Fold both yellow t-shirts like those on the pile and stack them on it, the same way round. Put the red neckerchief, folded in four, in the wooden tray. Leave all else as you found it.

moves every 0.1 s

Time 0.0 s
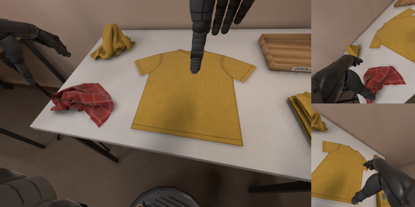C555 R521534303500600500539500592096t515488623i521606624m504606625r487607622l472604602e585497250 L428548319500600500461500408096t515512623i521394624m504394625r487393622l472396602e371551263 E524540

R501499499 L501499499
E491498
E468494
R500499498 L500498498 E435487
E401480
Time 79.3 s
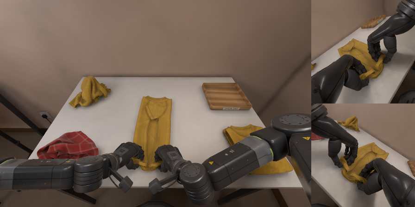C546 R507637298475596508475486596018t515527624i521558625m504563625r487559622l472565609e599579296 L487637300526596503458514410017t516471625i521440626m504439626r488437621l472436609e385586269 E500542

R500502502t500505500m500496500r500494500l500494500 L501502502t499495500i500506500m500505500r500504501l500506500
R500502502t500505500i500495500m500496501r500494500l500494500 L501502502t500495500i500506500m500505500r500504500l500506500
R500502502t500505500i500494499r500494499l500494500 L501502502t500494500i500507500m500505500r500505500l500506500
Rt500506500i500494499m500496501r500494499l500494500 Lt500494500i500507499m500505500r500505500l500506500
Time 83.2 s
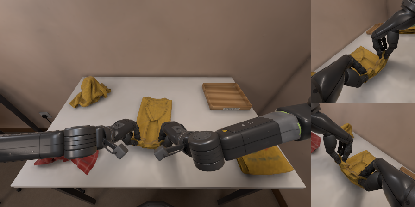C546 R510616310475596508475486596000t516537625i522552626m504553624r487548621l473549610e607559295 L485616312526596503458514410000t517462624i521447626m506448625r488455619l473451609e384571276 E500542

R502481522 L502482523e504484511
R503484524 L502484524e505485511
R503487525 L501487524e505490509
R503489526 L502489526
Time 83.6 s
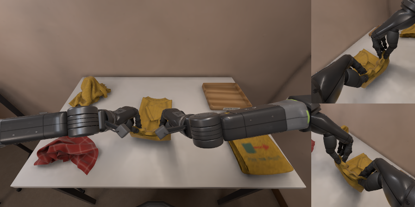C547 R511609321475596507475486596000t516537625i522552626m504553624r487548621l473549610e608553294 L486609322526597503458514410000t517462624i521447626m506448625r488456619l473451609e386566280 E500542

R503490527e501487499 L502489528
R503491528 L503491528
R503492529 L503492529
R504494529 L503494529
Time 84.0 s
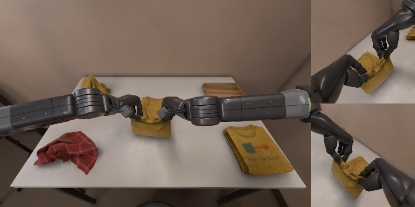C547 R512605332475596507475486596000t516537625i522552626m504553624r487548621l473549610e608549294 L487605334526596503458514410000t517462624i521447626m506448625r488456619l473451609e389564284 E500542

R504495529 L502495529500500500500
R503497529499500500500 L502497529499500501500
R503500528498500499500e492495505 L502500529498500502500
R503504528496500499500e491495506 L503504529497500502500
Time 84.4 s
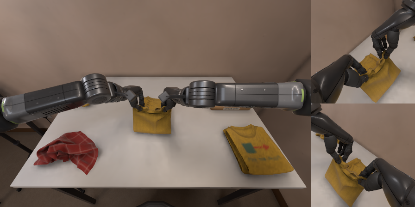C547 R513604344475597506475488596000t516537625i522552626m504553624r487548621l473549610e607548295 L488605346525597501458512410000t517462624i521447626m506448625r488456619l473451609e394563289 E500542

R503508529496500498500e490498507 L503507529496500502500
R503511529495500498500e488501508 L503510529496500502500
R503512528496500498500e486503509 L502512528496500502500
R503514526496500499500e485502509 L502514527496500502500
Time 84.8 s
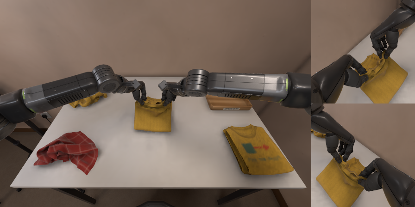C547 R514608356477597499475495597000t516537625i522552626m504553624r487548621l473549610e602547298 L489608358523597495458505410000t517462624i521447626m506448625r488456619l473451609e401563295 E500542

R503516525496500499500e485505509 L502515526496500502500
R503515524497500499500 L502515524497500502500
R503517523498500499500 L502517523
R503517522 L501517522e517504508
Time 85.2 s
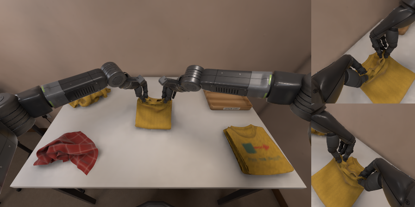C547 R515614366478597494475500597000t516537625i522552626m504552624r487548621l473549610e596550301 L490615368521597490457500410000t517462624i521447626m506448625r488456619l473451609e409565299 E500542

R502519521 L501518521e518506508
R502521520 L501520520
R502523519 L501522519
R502521517 L501521517
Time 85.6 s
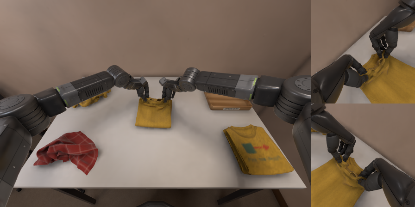C547 R516622374478597494475500597000t516537625i522552626m504552624r487548621l473549610e591555304 L491622376521597490457500410000t517462624i521447626m506448625r488456619l473451609e417569302 E500542

R502518513 L501517513
R502514508 L501514508
R502510504 L500508505
R501505501
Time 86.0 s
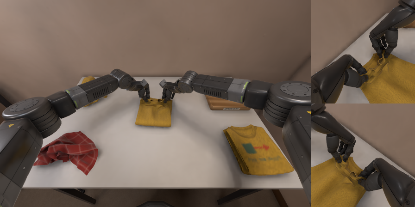C547 R516628379478597494475500597000t516537625i522552626m504552624r487548621l473549610e588560304 L491629381521597490457500410000t517462624i521447626m506448625r488456619l473451609e422572303 E500542

R500501500 L499500500
hold
hold
hold
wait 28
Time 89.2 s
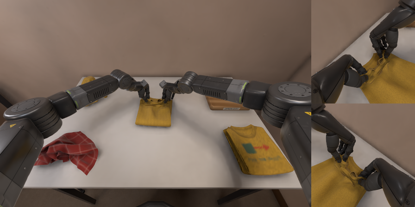C547 R516629380478597494475500597000t516537625i522552626m504552624r487548621l473549610e587560305 L491629381520597491457500410000t517462624i521447626m506448625r488456619l473451609e422572303 E500542

R500499499502501500500t505541477i497475487l499501500 L500498500502499500500t504460478i497526487
R500498500504502500500t503528487i498486494m501498498r500506501l498507501 L500498500504498500500t502473487i498514494m499503497r499493502l499495500
R501498500505502499500t500504497i499505499m501510500r499517502l498515501 L499498500505498500500t499497497i500496498m498490499r499482503l498486501
R501497500505502499500t500488500i500517499m500517501r499520501l500523500 L499498500505498499500t498513500i500484499m498484500r499478503l499479500
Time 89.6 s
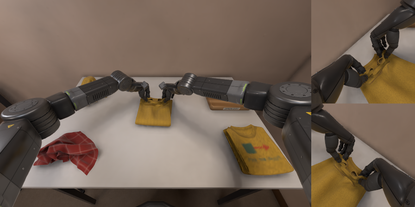C547 R517629380478598499477496597002t516538624i521554626m504556624r487554622l471555610e588560304 L491629382521598495459504409001t516461624i520445627m505445625r488449621l472446610e420572303 E500542

R500498500505502500500t499484500i500518499m500516501r501514500l501515499e501498500 L499498501505498499500t499517501i501482500m499484500r500484501l499483500
R499498500506502500500t499482501i500516499r501509499l501506499 L501498500505498499500t499518501i501484499r500491499l501490499
R500498500506502500500t500492501i500506500l501504499 L501497500505498499500t500508500i500494499m500496500r500494499l501495499
R500498500505502500500t500498500i499500500m500501500 L500497500505498499500t500501500i500500499
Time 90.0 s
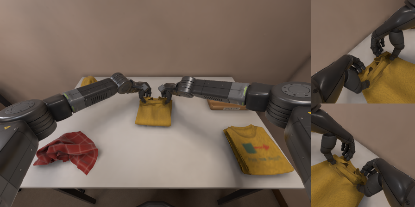C547 R517628381479597508480487597036t515521624i521572625m504571625r488570622l472571609e589560304 L491628383522597504462512408035t515478624i521428625m504429625r487431621l472428609e418573302 E500542

R500498500505502500500t500501500i500498500m500499500 L500498500505497499500
R499498500505502500500l500501500 L500498500505497499500
R500498501505502500500t500501500 L500498500505498500500
R499498501505502500500 L500498500505498500500i500501500e498501499
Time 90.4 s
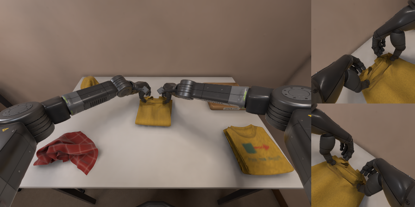C547 R517628382479597515482481597033t515523624i521570625m504570625r487570622l472573609e590562303 L491628384523597511466519408033t515477624i521429625m504429625r487429621l472427609e417574301 E500542

L501499500504499499500
hold
R501498499 L500499499500500500500
hold
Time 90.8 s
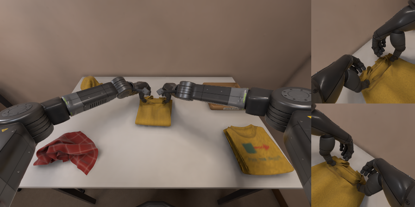C547 R517628382479596517483479596032t515523624i521570625m504570625r487570622l472573609e590563303 L491628384523596513466521408032t515477624i521430625m504429625r487429621l472427609e416574300 E500542

hold
hold
hold
R499498498
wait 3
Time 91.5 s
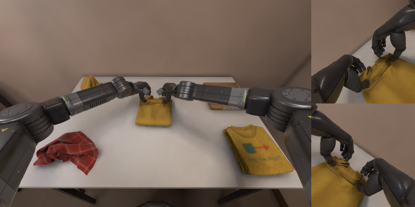C547 R516628382479596517483479596032t515523624i521570625m504570625r487570622l472573609e591563303 L491628384523596513466521408032t515477624i521430625m504429625r487429621l472427609e416574300 E500542

R500497497501500500500 L500497496501500499500
R499496494503500501500 L500496494502500499500
R498496491504500501500 L499496490504500499500
R498497488505500501500 L501496487505500498500
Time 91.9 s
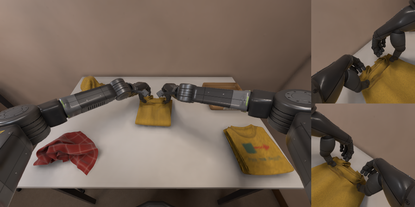C547 R516627380478595521483475595032t515523624i521570625m504570625r487570622l472573609e592564302 L491627382524596517467525409032t515477624i521430625m504429625r487429621l472427609e414575299 E500542

R497498486506500501500e507507495 L501497485506500498500
R497498485507500501500 L501497485507500498500
R496499485506500501500 L501499484506500498500
R496502486504500501500 L501503485504500498500
